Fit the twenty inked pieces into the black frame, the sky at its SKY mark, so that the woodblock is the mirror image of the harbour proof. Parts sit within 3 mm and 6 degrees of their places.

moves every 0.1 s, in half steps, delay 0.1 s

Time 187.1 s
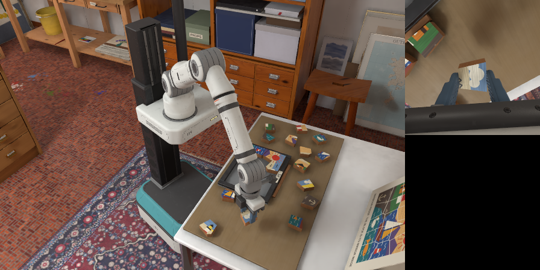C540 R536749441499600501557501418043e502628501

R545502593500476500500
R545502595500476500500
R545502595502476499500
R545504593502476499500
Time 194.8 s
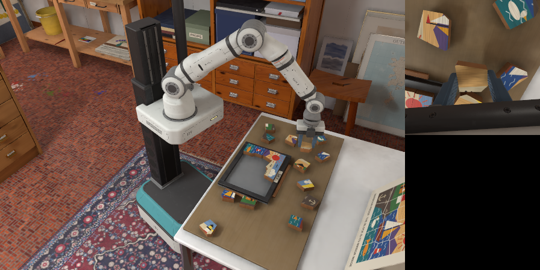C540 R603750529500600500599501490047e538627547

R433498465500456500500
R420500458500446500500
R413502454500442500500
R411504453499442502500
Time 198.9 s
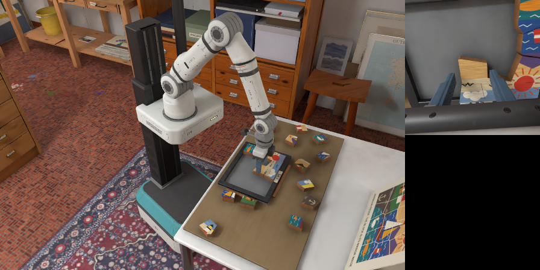C540 R553750497500600501551500586058e514614529

R525488430500538500500
R533500409500550500500
R536502398500556500500
R537502396500558500500
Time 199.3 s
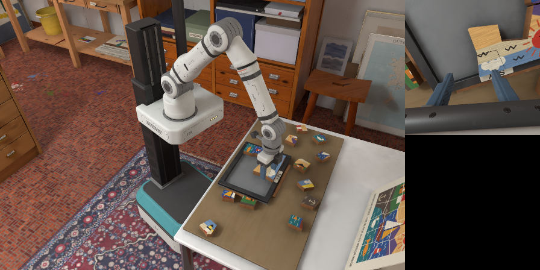C540 R559749481500600501576500565061e515619521

R537502396500560500500
R539504397498560499500
R537506394498560499500
R539510395500558500500
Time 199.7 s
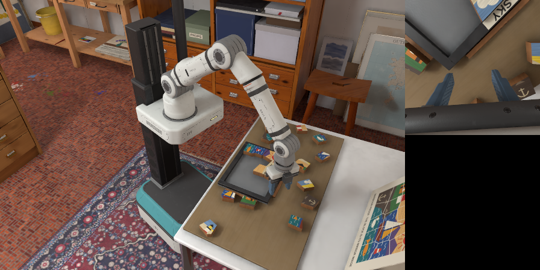C540 R567749459499600501596500527061e519631510

R537514396500558500500
R533516408498552499500
R528514421498546499500
R522510444498532499500
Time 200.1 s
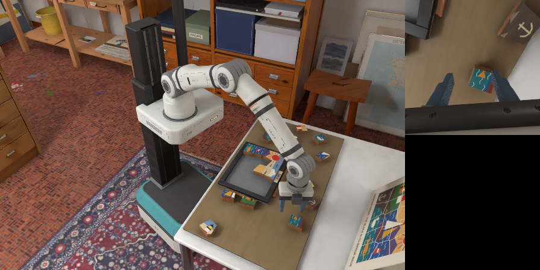C540 R574752439499600501599501488061e522648500

R514510464498520499500
hold
R501502496
hold
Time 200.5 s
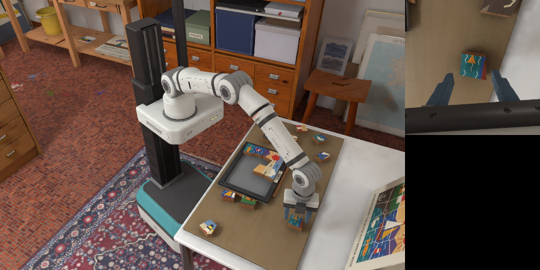C540 R576753434499600501598501479061e523653498

R500502500500500500500
hold
R500504500
R500516500
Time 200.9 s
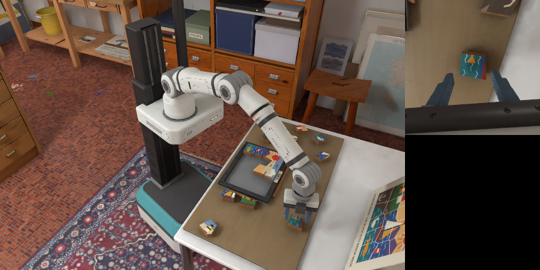C540 R576753434499600501598501479061e523654498

R500532500
R500540500500502500500
R500534500
R500520500
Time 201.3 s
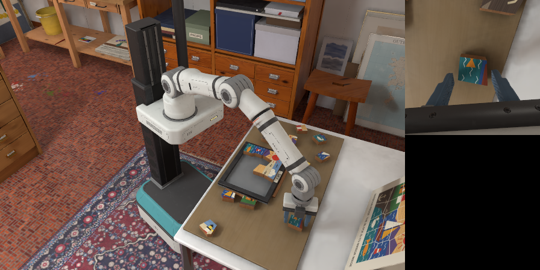C540 R576760434499600501598501478061e524658497

hold
hold
R498500499500500500476
hold
R500502500
